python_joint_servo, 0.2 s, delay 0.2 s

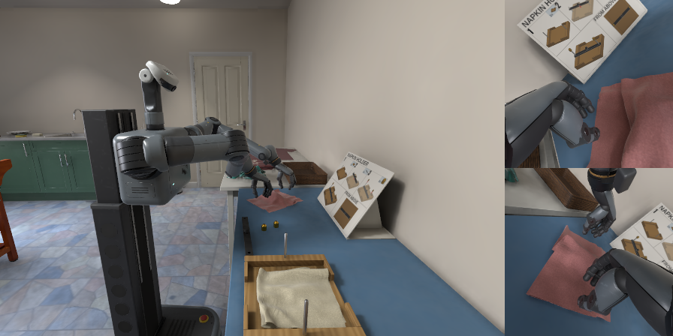R joints 102 -3 -99 85 55 -60 100, 427 312 56, 1 0 -100, 89 45 1, 28, tips 17 24 124, 25 69 125, 6 69 125, -15 70 121. L joints 45 99 -67 106 88 -26 10, 566 448 55, 2 0 -100, -97 24 -2, 28, tips 17 -24 123, 26 -69 124, 6 -69 124, -15 -70 121. Torso joints 597. Base. Camera 460 -875 502, -6 97 -25, 100 6 0
right.servo_j([1.780, -0.048, -1.733, 1.487, 0.962, -1.047, 1.738])
right.gripper.move(0.028)
right.move_thumb(0.017, 0.024, 0.124)
right.move_index(0.025, 0.069, 0.125)
right.move_middle(0.006, 0.069, 0.125)
right.move_ring(-0.015, 0.070, 0.121)
left.servo_j([0.778, 1.722, -1.175, 1.851, 1.536, -0.456, 0.171])
left.gripper.move(0.028)
left.move_thumb(0.017, -0.024, 0.123)
left.move_index(0.026, -0.069, 0.124)
left.move_middle(0.006, -0.069, 0.124)
left.move_ring(-0.015, -0.070, 0.121)
torso.move(0.597)
base.move(0.000, 0.000, 0.000)

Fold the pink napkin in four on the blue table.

right.servo_j([1.683, -0.099, -1.737, 1.407, 0.892, -1.056, 1.710])
right.move_index(0.026, 0.069, 0.125)
left.servo_j([0.774, 1.695, -1.239, 1.848, 1.446, -0.396, 0.238])
left.gripper.move(0.029)
torso.move(0.595)
